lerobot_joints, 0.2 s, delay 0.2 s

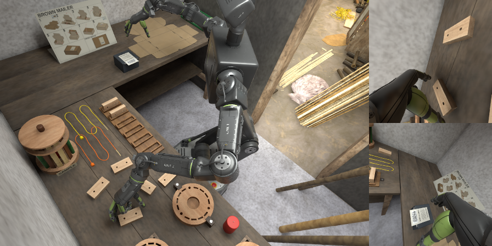R joints 61 67 -37 117 -113 89 -142, 468 -324 268, 0 0 -100, 100 0 0, 96, tips 15 -12 123, 21 106 124, 4 106 125, -13 107 122, -28 104 102. L joints 41 79 -62 98 26 -69 51, 429 582 54, -20 49 -85, -91 -41 -2, 96, tips 15 12 123, 23 -103 125, 7 -107 126, -10 -40 66, -21 -39 60. Torso joints 456. Base. Camera 307 892 1001, -9 -63 -77, -100 3 9
{"right_j1.pos": 60.7, "right_j2.pos": 67.5, "right_j3.pos": -37.0, "right_j4.pos": 116.7, "right_j5.pos": -113.4, "right_j6.pos": 89.5, "right_j7.pos": -141.6, "right_grip.pos": 100, "right_thumb_x.pos": 15.0, "right_thumb_y.pos": -12.0, "right_thumb_z.pos": 123.1, "right_index_x.pos": 21.1, "right_index_y.pos": 105.6, "right_index_z.pos": 124.2, "right_middle_x.pos": 4.0, "right_middle_y.pos": 106.3, "right_middle_z.pos": 125.3, "right_ring_x.pos": -12.5, "right_ring_y.pos": 106.7, "right_ring_z.pos": 121.6, "right_little_x.pos": -28.1, "right_little_y.pos": 104.4, "right_little_z.pos": 102.2, "left_j1.pos": 41.4, "left_j2.pos": 78.7, "left_j3.pos": -62.5, "left_j4.pos": 98.2, "left_j5.pos": 26.5, "left_j6.pos": -68.8, "left_j7.pos": 51.4, "left_grip.pos": 100, "left_thumb_x.pos": 15.3, "left_thumb_y.pos": 12.2, "left_thumb_z.pos": 123.0, "left_index_x.pos": 23.2, "left_index_y.pos": -103.1, "left_index_z.pos": 125.2, "left_middle_x.pos": 6.6, "left_middle_y.pos": -106.5, "left_middle_z.pos": 125.5, "left_ring_x.pos": -9.6, "left_ring_y.pos": -40.1, "left_ring_z.pos": 65.6, "left_little_x.pos": -21.4, "left_little_y.pos": -39.1, "left_little_z.pos": 59.8, "t1.pos": 456.1, "forward.pos": 0.0, "left.pos": 0.0, "turn_left.pos": 0.0}

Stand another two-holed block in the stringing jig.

{"right_j1.pos": 60.8, "right_j2.pos": 67.4, "right_j3.pos": -37.0, "right_j4.pos": 116.7, "right_j5.pos": -113.4, "right_j6.pos": 89.5, "right_j7.pos": -141.6, "right_grip.pos": 100, "right_thumb_x.pos": 14.9, "right_thumb_y.pos": -12.0, "right_thumb_z.pos": 123.1, "right_index_x.pos": 21.1, "right_index_y.pos": 105.6, "right_index_z.pos": 124.3, "right_middle_x.pos": 3.9, "right_middle_y.pos": 106.3, "right_middle_z.pos": 125.3, "right_ring_x.pos": -12.6, "right_ring_y.pos": 106.7, "right_ring_z.pos": 121.6, "right_little_x.pos": -28.2, "right_little_y.pos": 104.3, "right_little_z.pos": 102.2, "left_j1.pos": 40.6, "left_j2.pos": 77.9, "left_j3.pos": -62.8, "left_j4.pos": 97.2, "left_j5.pos": 25.8, "left_j6.pos": -67.8, "left_j7.pos": 51.8, "left_grip.pos": 100, "left_thumb_x.pos": 15.4, "left_thumb_y.pos": 12.3, "left_thumb_z.pos": 123.3, "left_index_x.pos": 23.3, "left_index_y.pos": -105.8, "left_index_z.pos": 124.1, "left_middle_x.pos": 6.5, "left_middle_y.pos": -107.0, "left_middle_z.pos": 125.5, "left_ring_x.pos": -9.6, "left_ring_y.pos": -40.5, "left_ring_z.pos": 65.4, "left_little_x.pos": -21.2, "left_little_y.pos": -39.0, "left_little_z.pos": 60.0, "t1.pos": 456.1, "forward.pos": 0.0, "left.pos": 0.0, "turn_left.pos": 0.0}
